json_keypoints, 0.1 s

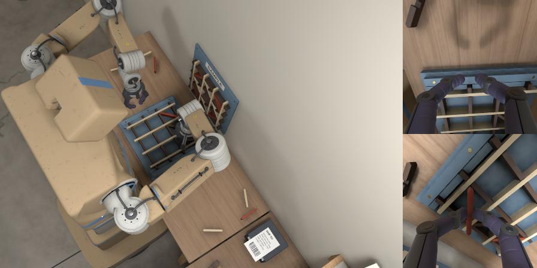R 376 -51 930, 3 8 -100, -66 75 4, 2, tips 0 -10 145, 0 9 146. L 287 176 931, 4 -7 -100, 100 -1 4, 15, tips 0 16 146, 0 -15 147. Base. Camera -19 -474 2444, 28 25 -93, 83 -55 10
{"right": {"points": [371.7, -60.2, 1049.2, 382.7, -58.9, 929.2, 368.3, -42.7, 930.0], "thumb": [0.0, -9.7, 144.8], "index": [0.0, 8.5, 145.7]}, "left": {"points": [281.8, 183.9, 1050.9, 304.2, 175.6, 932.1, 269.6, 176.0, 930.6], "thumb": [0.0, 15.9, 146.4], "index": [0.0, -15.3, 146.7]}, "base": [0.0, 0.0, 0.000]}

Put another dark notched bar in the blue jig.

{"right": {"points": [373.4, -56.0, 1043.8, 384.7, -52.8, 924.0, 370.9, -38.3, 924.7], "thumb": [0.0, 9.0, 134.6], "index": [0.0, -19.7, 128.4]}, "left": {"points": [263.2, 216.0, 1048.6, 283.9, 207.3, 929.5, 250.2, 213.1, 928.1], "thumb": [0.0, 15.5, 146.4], "index": [0.0, -14.6, 146.6]}}
